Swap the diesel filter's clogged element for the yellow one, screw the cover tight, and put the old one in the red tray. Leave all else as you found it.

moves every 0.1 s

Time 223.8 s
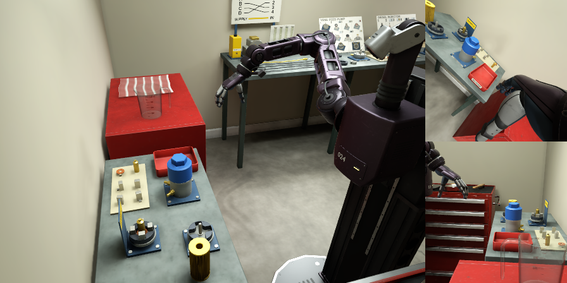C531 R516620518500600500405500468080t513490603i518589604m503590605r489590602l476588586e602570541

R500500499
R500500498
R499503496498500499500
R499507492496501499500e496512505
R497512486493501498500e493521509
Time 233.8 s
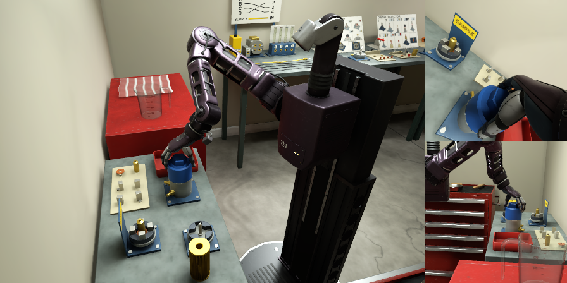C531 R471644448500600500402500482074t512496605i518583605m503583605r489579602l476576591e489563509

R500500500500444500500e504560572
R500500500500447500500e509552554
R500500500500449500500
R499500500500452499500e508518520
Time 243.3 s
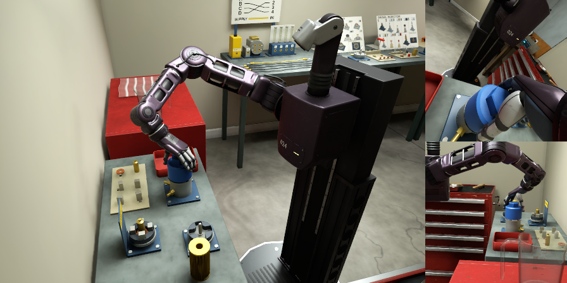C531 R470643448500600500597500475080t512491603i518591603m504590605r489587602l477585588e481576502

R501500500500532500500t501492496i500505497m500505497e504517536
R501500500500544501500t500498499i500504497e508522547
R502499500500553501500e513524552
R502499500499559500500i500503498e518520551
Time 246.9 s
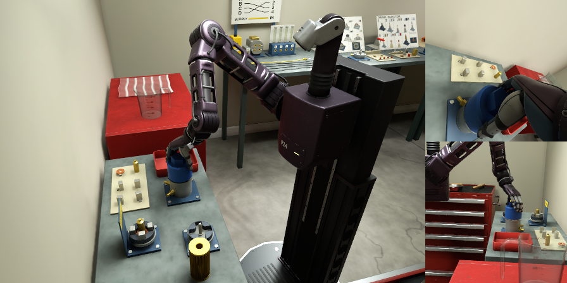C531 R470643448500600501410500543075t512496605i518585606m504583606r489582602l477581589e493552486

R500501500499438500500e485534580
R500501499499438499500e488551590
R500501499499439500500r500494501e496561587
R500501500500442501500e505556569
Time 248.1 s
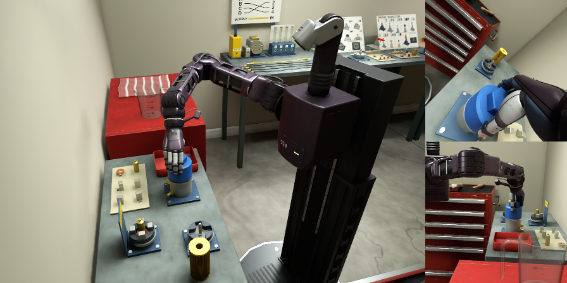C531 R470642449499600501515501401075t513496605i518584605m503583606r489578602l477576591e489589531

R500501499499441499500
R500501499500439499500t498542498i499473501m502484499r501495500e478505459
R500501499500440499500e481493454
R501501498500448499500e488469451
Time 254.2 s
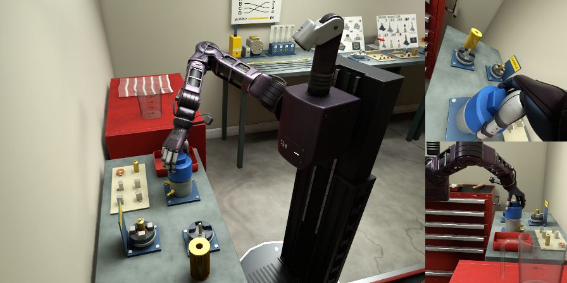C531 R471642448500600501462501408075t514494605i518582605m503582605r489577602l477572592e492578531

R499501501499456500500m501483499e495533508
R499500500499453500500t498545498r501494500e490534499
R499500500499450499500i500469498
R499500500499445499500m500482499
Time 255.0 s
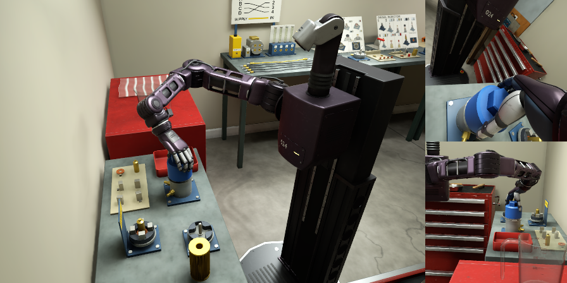C531 R471642449499600500587500451075t513495605i519582605m504583605r489578602l477572592e481590516

R500500498500460499500e497451449
R500500499500472500500e503453455
R499500499500483500500e505468467
R499500499500492499500
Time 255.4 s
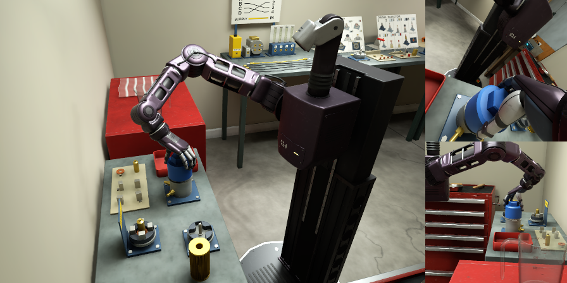C531 R471642449499600500599501484075t513494605i519582605m504582605r489578602l477572592e481574500

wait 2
Rt499537500i498474499m500485499r501495500
Rt499515502i499489501m500493500r500498500
R499500498500502499500t500499500i500501500m500501500r500501500l500501500
R499500498500504499500t500497498i500503500m500503500r500503500e499505506
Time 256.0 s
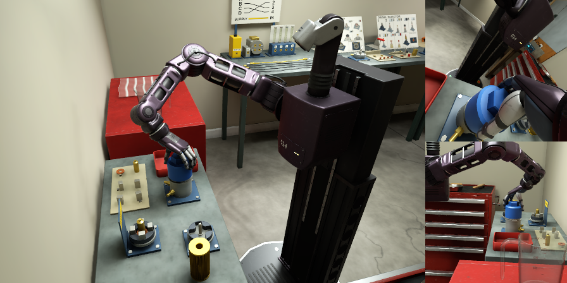C531 R470642449500600499599500485077t512493604i519583604m504584605r489579602l477573592e481573499

R500500498500508499500t500496498i500504500m500504500r500504500l500505499e498508510
R500500499501514499500t503489494i500513495m500512496r500514498l500514494e499510516
R501499499501523500500t500490495i499513494m499511496r500514497l500518491e501513526
R502499499500532500500t500496498i499509496m499507497r500512497e503517536
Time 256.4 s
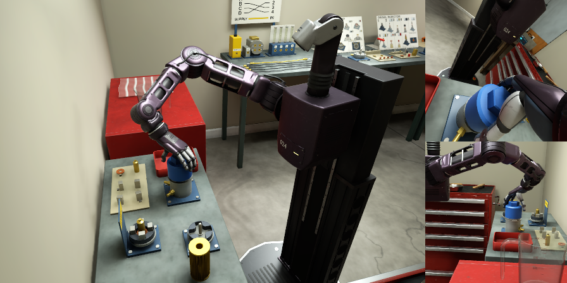C531 R470642448500600500594500467080t514484600i519595601m504594602r489591600l477585587e481576505

R502499500500542500500t499500500i499501499l500508495e507522546
R501499500500550500500i499498501e512525551
R501500500500555500500i500497501e516522549
R502499499499556500500
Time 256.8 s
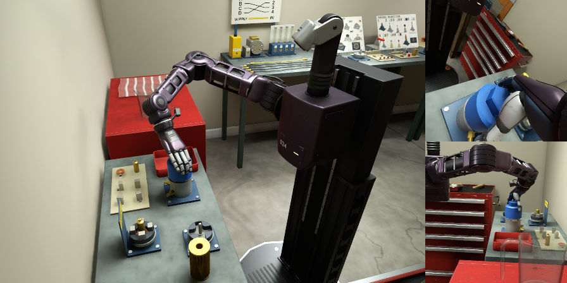C531 R470642449500600501556501417080t513484600i518596600m503596602r489596599l477593582e485585523

R502499499499553500500e519503533
R502499499499551500500
R501499499500549500500e513495517
R502499499500546500500t500499500e508497511
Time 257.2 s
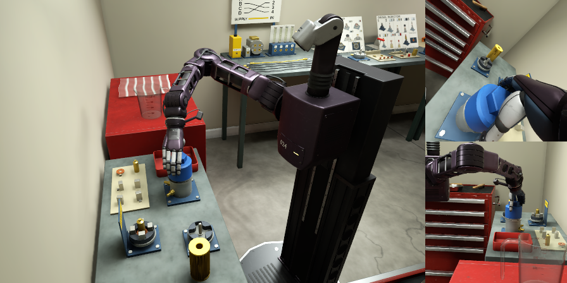C531 R470642449499600501489500401080t513484600i518595600m503596602r489596599l477593582e491584533

R501500499500546499500
R500499498499548500500
R499499498500551500500
R500499498500553501500
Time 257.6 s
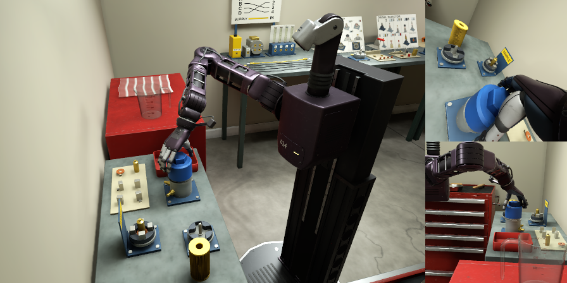C531 R471642449501600501431501427080t513483600i518595600m503596602r489596599l477593582e491582531

R500499498500555501500
R500500498500556501500e483473449
R500500498500555500500e492454436
R500500499501556500500e503444428
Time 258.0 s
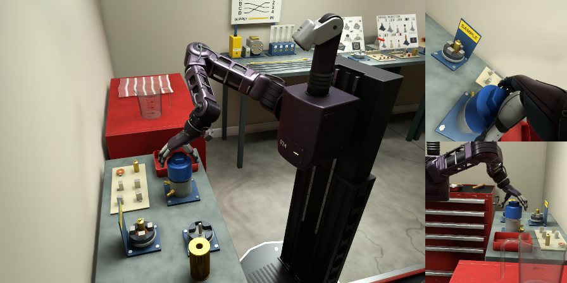C531 R470642448501600500400501493080t513483600i518595600m503596602r489596599l477593582e485572512

R500499500501555500500e513448427
R500498501501550501500e518458435
R500498501501542501500e518470447
R501499500500530500500e514482463
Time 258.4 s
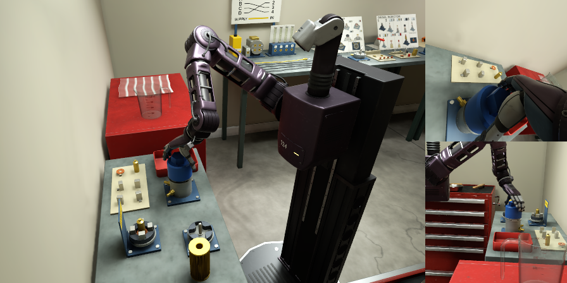C531 R470642448500600500418500557080t513483600i518595600m503596602r489596599l477593582e490556487

R501499499500520500500
R501499499500510500500
hold
hold
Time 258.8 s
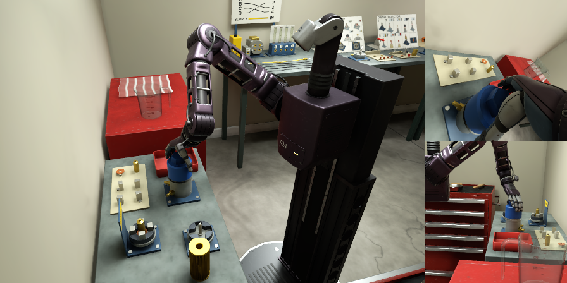C531 R470642448500600500429500571080t513483600i518595600m503596602r489596599l477593582e492554482

Rt500501501i500501500m500500501r500499501l500499501
R501499499500499500500t500511505i500491505m500489504r500488503l500488507
R501500500500497500500t500512505m500488504
R501500500500494500500t500512503i500488504m500488502r500489502
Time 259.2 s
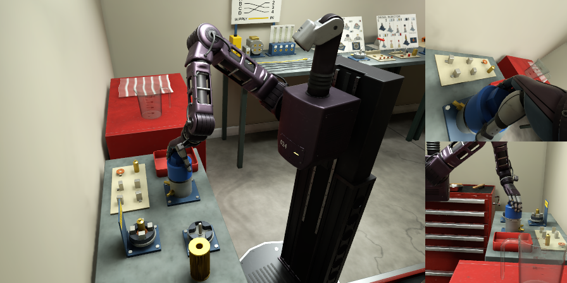C531 R470642448500600500428500569080t513491604i518588604m503586605r489586601l477583588e492554482

R501500500500490500500t500505501i500493501m500499500r500496501l500499501
R501499500500483500500t499514502i499495501m500498500
R501499499500473500500t500530502i499489503m500493501
R501499500500459500500t500543499i499482503m500489501
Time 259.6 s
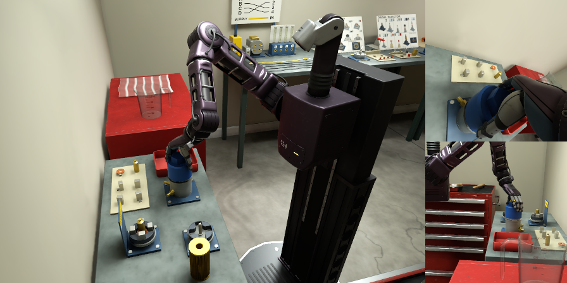C531 R470642448500600500411500546077t514496605i517587605m503584605r489583602l476583588e492553486

R500500500500448500500i500479503e492516556
R500500501500442500500t500544497i500473503m501484499r500495500l500496502e487537577
R499501501500440500500m501483499e489556587
R499501500499439500500e499563583
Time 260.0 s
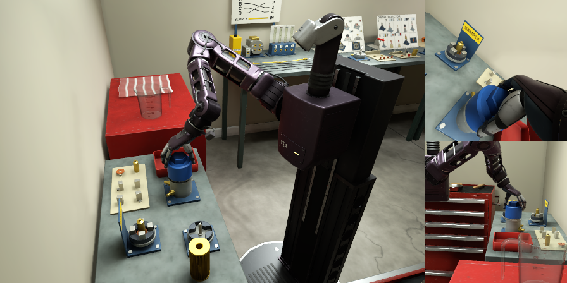C531 R471642448500600500405500470075t513497605i518585605m503584605r489580602l476580590e489564512

R499501500500440500500t501544496r500494500e508556569
R499501500500446500500
R499501500500451500500
R499501499500454500500e506514516
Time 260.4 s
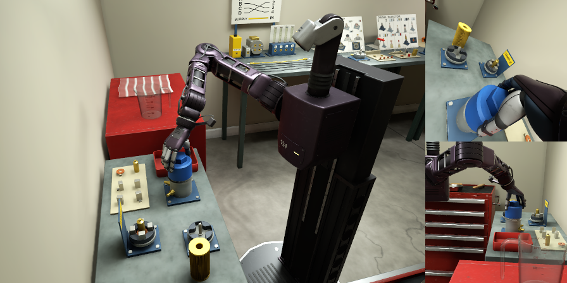C531 R471642449500600501448500415075t514497605i518585605m503584605r489579602l476579590e492580532

R499501499500455500500e500521510
R498501499500456500500t499544496i500474502r501494501e494528503
R499500499500452499500e489527494
R499500499500445499500
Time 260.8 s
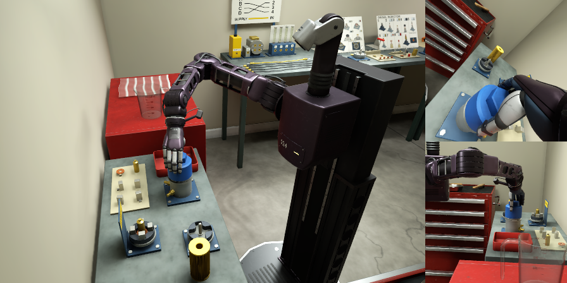C531 R470642449500600501509501400075t514497605i518585605m504584605r489579602l476579590e490588533

R499499498500444499500
R500498498499449500500t498544496m500483499r501495500e482505471
R500498498499457500500
R501497498500464500500e487498473
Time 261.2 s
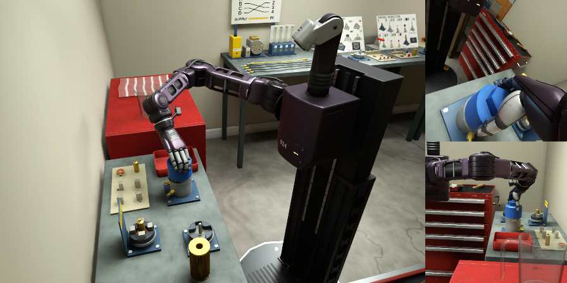C531 R470641449500600499567500426075t514497605i518585605m504584605r490579602l476579590e484592523

R501496498500470500500
R501496498500475500500e492490477
R501496499500481500500e495488482
R501494499500486500500e498482485
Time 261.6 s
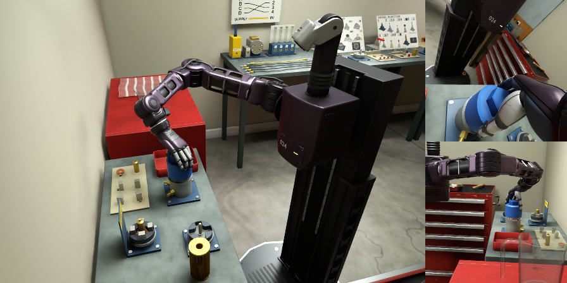C531 R470640449500600499587500451075t512497605i518585605m504584605r490580602l476579590e481589515

R501494499500491500500e499486489
R501494499e500490494
hold
hold
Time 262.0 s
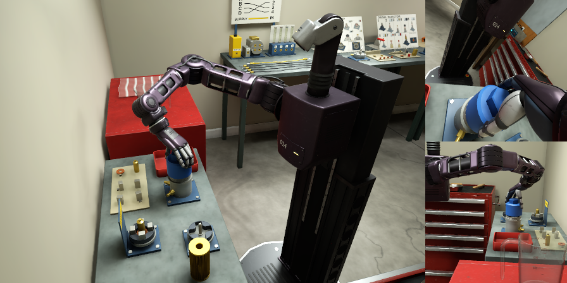C531 R470639448500600499590499456075t512497605i519584605m504584605r490580602l476579590e480584512

hold
R501493500501506500500
R501487500501514500500t501543497i499476502
R502476500500526500500
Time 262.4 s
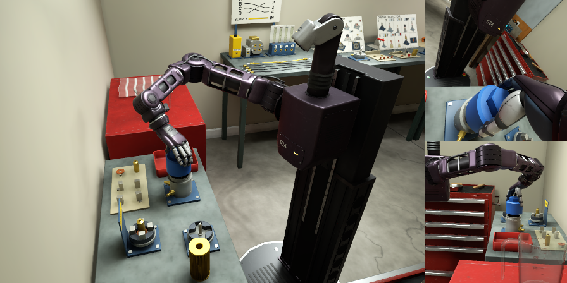C531 R470636448500600500584500445075t512497605i519584605m504584605r490580602l476579590e481584514

R502469499500535500500e516486528
R502468497500540500500e518483528
R503474494500541500500t502544497e516489525
R503486487500542500500e512495519
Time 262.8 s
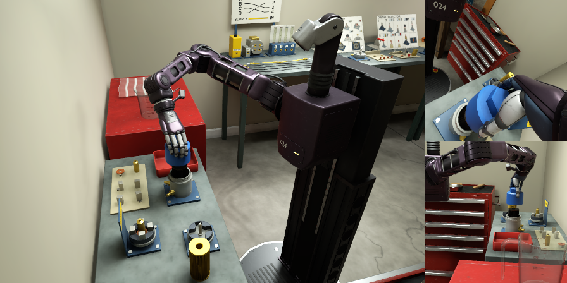C531 R470625447500600500544500410075t512497605i519584605m504584605r490580602l476579590e487578524

R504497480500542500500e509492510
R504503476500543500500e506489502
R505504474500543500500t503543497r500494501e502488496
R505505475499543500500e500484487
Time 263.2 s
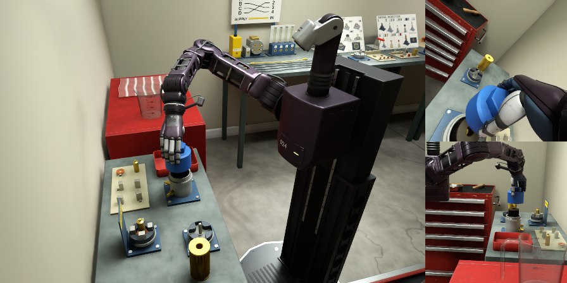C531 R472626438500600501486501401075t513497605i518584605m504584605r489579602l476579590e490575525

R504506475499542501500e498480479
R504506475500542501500e495481469
R504506474500544500500e493480458
R504506473500545500500
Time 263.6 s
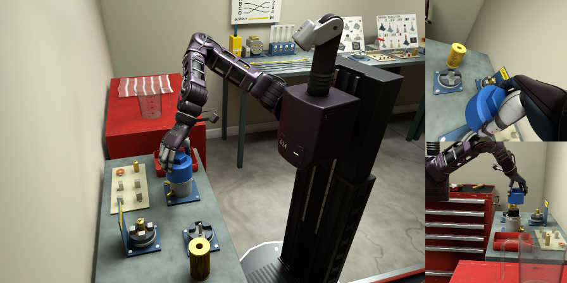C531 R473629429500600501434501425075t513497605i518584605m503584605r489579603l476579590e488567514

R504506473499545500500
R504514476499540501500
R504527481499533501500
R503540488500522500500e491513456
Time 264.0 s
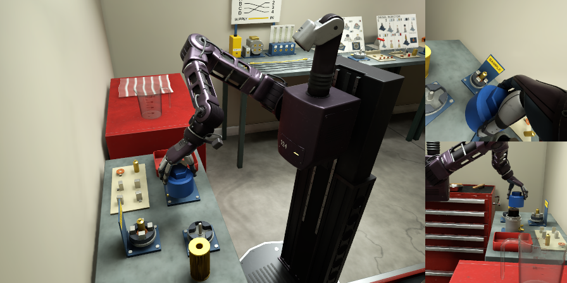C531 R474636420500600500406500466075t513497605i518584605m503584605r489579603l476579590e485563491

R501548495e489523470
R501550499500503500500e487529481
R502547500e488531485
R502538500e491526488
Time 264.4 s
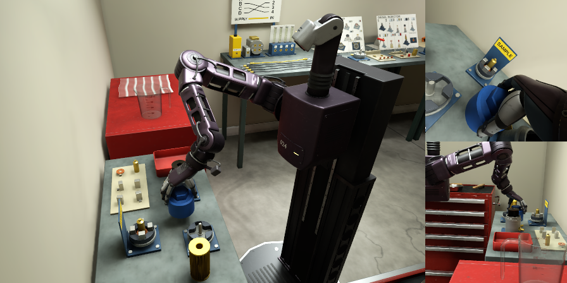C531 R474656419500600500404500471075t513497605i518584605m503584605r489579603l476579590e481573481

R502527499e494519492
R501517499e496513495
R501512500e497510498
R501508500e499505497
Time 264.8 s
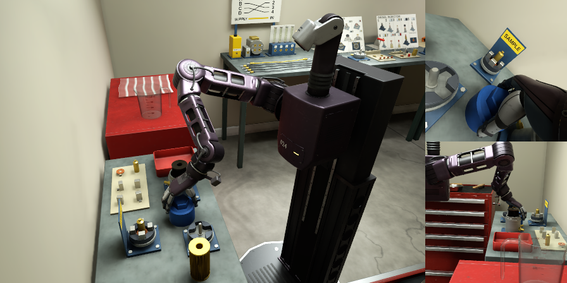C531 R474663419500600500404500471075t513497605i518584605m503584605r489579603l476579590e479580479

Re500502498
hold
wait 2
R501499500t500528501i499485502m500489500r501497500
Rt500507501i500496501m500497500r500499500
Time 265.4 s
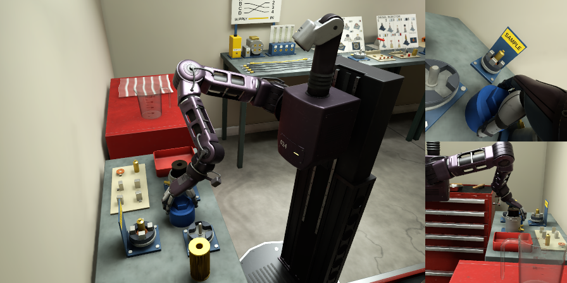C531 R474663419500600500404500471075t513496605i518585605m503584605r489579603l476579590e479580478

R501498499t500499500i500501500m500502500r500502500l500501499
Rt500497499i500503499m500504500r500504500l500503499
R501497499t500495499i500505498m500507499r500509500l500507496
R501496500t500489495i500510495m500510496r500515497l500513492
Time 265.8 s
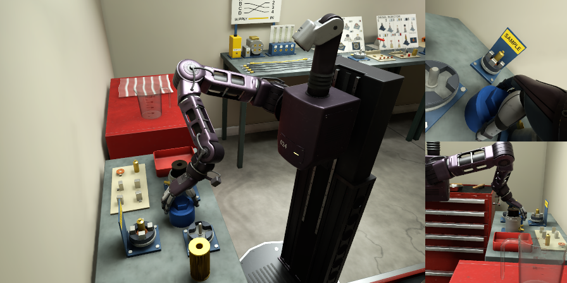C531 R474662419500600500404500471080t513491604i518589604m503589605r489586603l477582589e479580478

R501490500t499490495i500508496m500508497r500512496
R502481500t499494497
R502465499i500501500
R501451500t501500500e512467514
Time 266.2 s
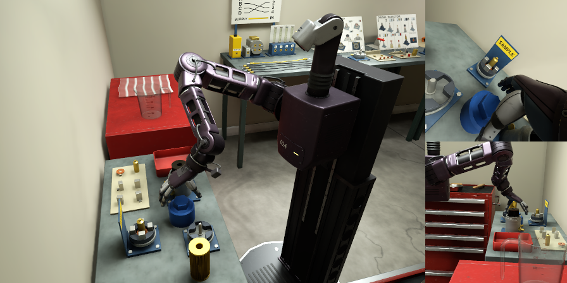C531 R474653419500600500404500471080t513483600i518596601m503596602r489596599l477589585e480575481

R501445500t500501500e515464516
R501447502500499500500l500502499e515468519
R500457512500495500500t499500500e512478531
R498469524500489500500l499502498e509488545
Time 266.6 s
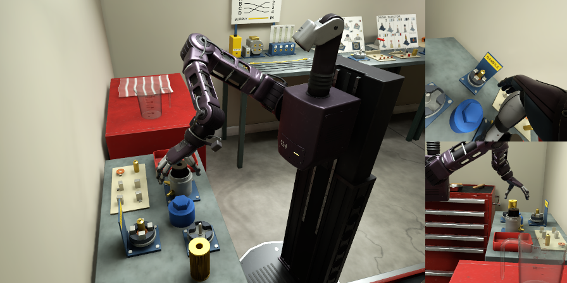C531 R474634422500600500406500467080t513484600i518596601m503596602r489596599l477591584e486562489

R496486539500483500500t500499500l499503498e506504562
R494499549500480500500l499503498e503525575
R494506551500479500500l500502498e506538577
R495507546501481500500l500501499e511541569
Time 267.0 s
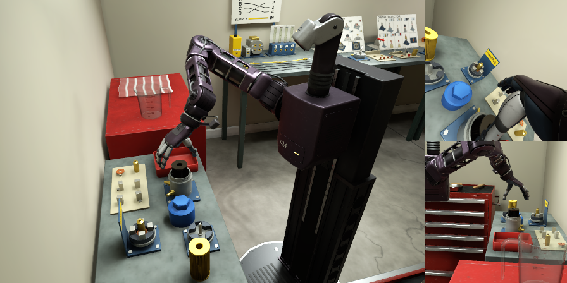C531 R471633441500600499418499443080t512483600i518596601m503596602r489596599l477593582e488570517

R497505532501486500500e512532548
R499503520501491500500e511519530
R500501509501495500500
hold
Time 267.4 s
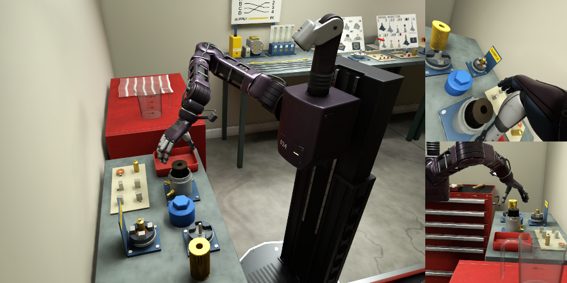C531 R470634449500600500425500434080t513483600i518595601m503596602r489596599l477593582e492578531

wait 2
Ri500499500
Rt500502501i500498501m500499500r500493502l500499501
Rt500504502i501496502m501497501r500467500l500485507
Rt500505503i502495503m502495503r501443480l504453502
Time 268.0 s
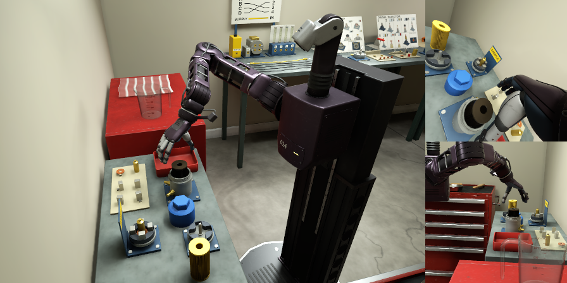C531 R470634449500600500425500434080t513485601i518594602m503595603r489585601l476590584e492578531

Rt500505502m502495502r502448459l506442480
Rm501496502r500472461l504459463
Rr501493475l502484467
Rl500499485
